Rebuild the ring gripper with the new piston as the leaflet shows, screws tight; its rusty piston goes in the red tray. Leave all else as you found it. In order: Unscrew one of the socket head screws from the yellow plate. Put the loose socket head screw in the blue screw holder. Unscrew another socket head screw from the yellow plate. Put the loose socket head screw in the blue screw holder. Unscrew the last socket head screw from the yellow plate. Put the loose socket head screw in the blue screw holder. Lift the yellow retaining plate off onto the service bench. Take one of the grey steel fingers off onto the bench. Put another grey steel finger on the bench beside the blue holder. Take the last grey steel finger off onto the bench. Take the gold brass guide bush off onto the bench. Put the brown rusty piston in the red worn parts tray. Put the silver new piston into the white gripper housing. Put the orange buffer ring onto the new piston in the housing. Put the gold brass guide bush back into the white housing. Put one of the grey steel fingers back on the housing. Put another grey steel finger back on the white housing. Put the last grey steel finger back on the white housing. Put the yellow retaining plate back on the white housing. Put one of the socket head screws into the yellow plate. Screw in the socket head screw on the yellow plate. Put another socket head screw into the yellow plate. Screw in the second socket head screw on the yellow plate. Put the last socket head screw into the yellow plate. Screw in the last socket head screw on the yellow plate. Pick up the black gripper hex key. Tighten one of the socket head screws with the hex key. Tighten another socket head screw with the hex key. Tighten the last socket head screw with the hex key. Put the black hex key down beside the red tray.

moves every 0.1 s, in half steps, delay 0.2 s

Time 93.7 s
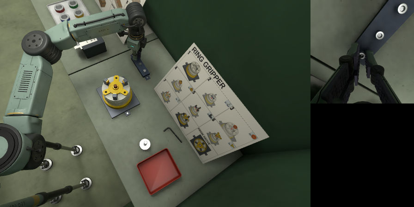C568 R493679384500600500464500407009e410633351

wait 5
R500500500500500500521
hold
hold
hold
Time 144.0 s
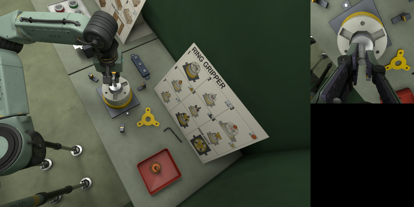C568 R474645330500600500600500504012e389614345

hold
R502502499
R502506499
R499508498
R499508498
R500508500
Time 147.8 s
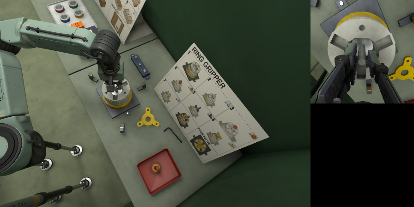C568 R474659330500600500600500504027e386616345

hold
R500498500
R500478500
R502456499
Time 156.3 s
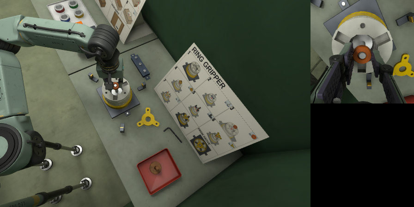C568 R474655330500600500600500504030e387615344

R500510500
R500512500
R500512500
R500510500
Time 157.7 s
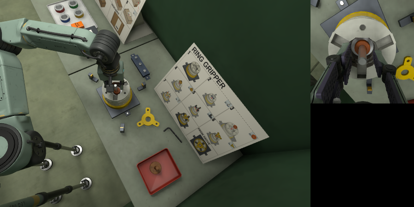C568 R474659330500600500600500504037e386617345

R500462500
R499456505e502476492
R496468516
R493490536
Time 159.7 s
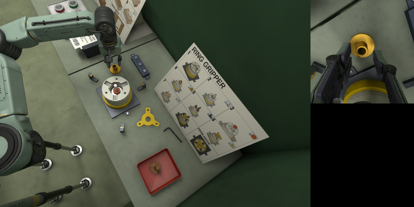C568 R467673368500600500600500504037e381625346

R499532498
R500524500e498508501
R500512500e497500499
hold
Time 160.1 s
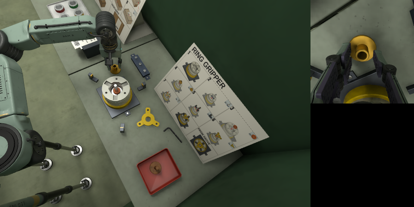C568 R467679368500600500600500504037e380628346

hold
R500500500500500500463
hold
hold
hold
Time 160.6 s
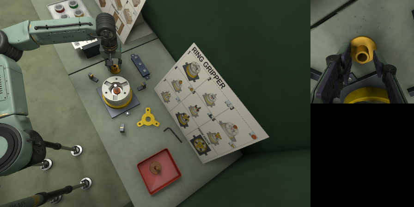C568 R467680368500600500600500504035e380628346

hold
hold
hold
hold
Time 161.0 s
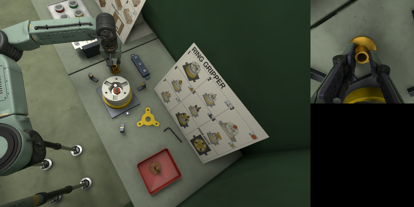C568 R467680368500600500600500504023e380628346

R500496500
R500476500
R500450500
R500428500
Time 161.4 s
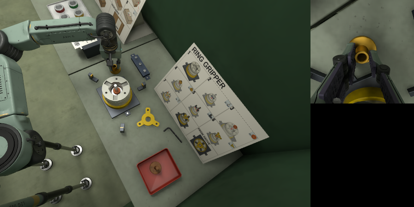C568 R467679368500600500600500504023e380627346

R501416497e509458492
R503414482e509448488
R507416464
R510426438
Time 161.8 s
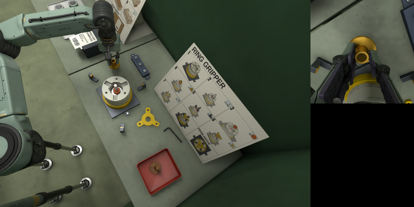C568 R467663367500600500600500504023e381619344

R515436415
R517442402e511458487
R519446398
R516456409e520476495
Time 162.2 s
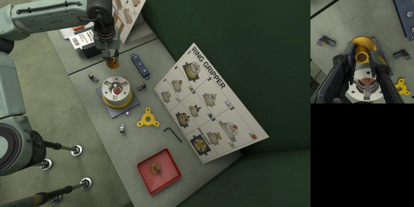C568 R470648352500600500600500504023e383610341

R514468422
R511492440
R507514461
R504530479
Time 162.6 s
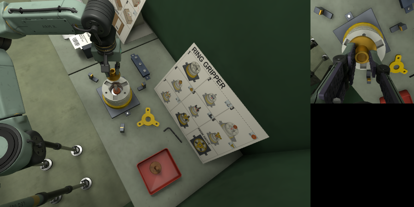C568 R473640334500600501600500504023e387605340

R502534492
R501522497
hold
hold
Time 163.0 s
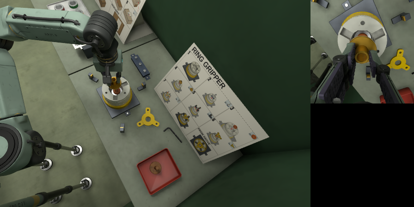C568 R474646329500600500600500504023e387608342

hold
R501500502
R501504502
R500506500
R500508500
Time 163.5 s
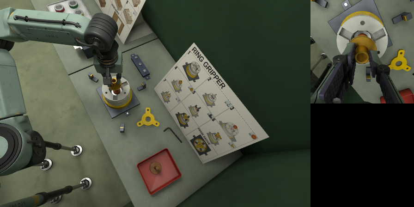C568 R474646330500600500600500504023e387608342

R500510500
R500512500
R500510500
R498510501
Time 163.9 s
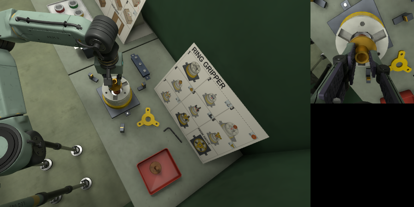C568 R474649330500600500600500504023e387609342

R498510501
R500510500
R500510500
R500510500
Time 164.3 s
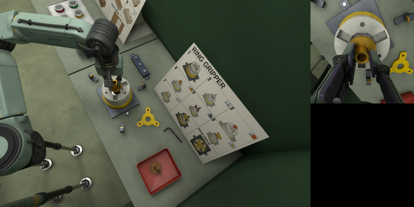C568 R474651330500600500600500504023e386610343

R498510501
R499512498e497500499
R499512498e497500499
R500510500e497500499
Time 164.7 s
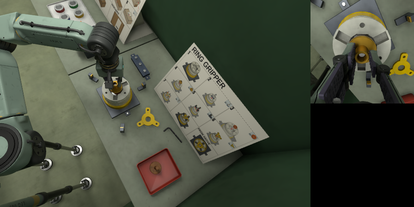C568 R474654330500600500600500504023e386611343

R500508500
R500510500
R500510500
R500510500
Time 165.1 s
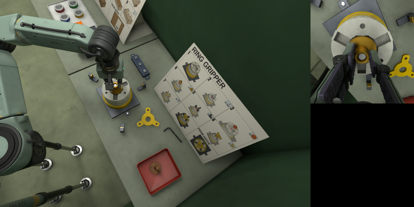C568 R474656330500600500600500504023e386612343

R500510500
R500510500
R500508500
R500506500
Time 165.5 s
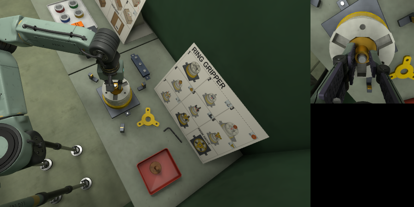C568 R474659330500600500600500504023e386613343

hold
hold
R500498500
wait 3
R500500500500500500510
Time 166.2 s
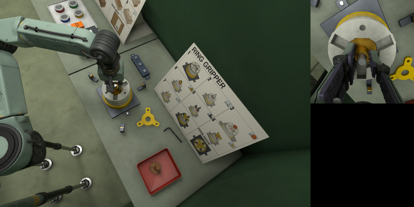C568 R474660330500600500600500504023e385614344

R500500500500500500507
hold
hold
R500492500
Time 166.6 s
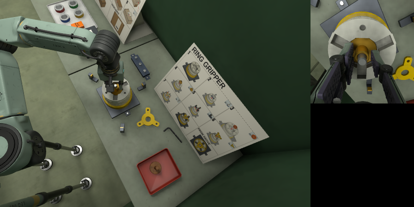C568 R474660330500600500600500504030e385614344

R500468500
R497452502500498500500
R486454508500490500500
R472474519500478500500
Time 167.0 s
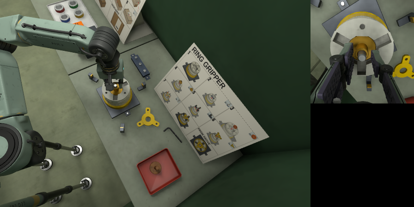C568 R473654330500600500600500504030e386611343

R453504535500460500500e446492479
R434528546500442500500
R420540554500432500500
R414546560500426500500
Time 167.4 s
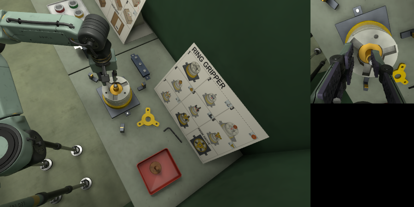C568 R464653337500600500595500533030e375610338

R412548563500422500500e421508456
R418544558499428503500e433504458
R437540542501442502500e453504467
R459538529500460500500e469508479
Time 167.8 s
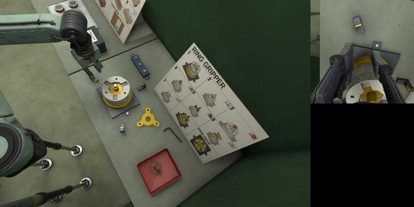C568 R446663349500600500564500577030e358612330

R479536515500482500500
R491532508
R498518501
hold
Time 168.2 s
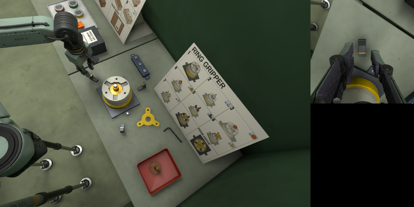C568 R440671354500600500548500588030e353615327

hold
hold
R500516500
R500530500
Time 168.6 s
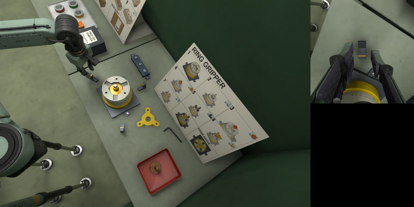C568 R440672353500600500548500587030e353615327

R500534500
R502528499
R500518500
R500506500
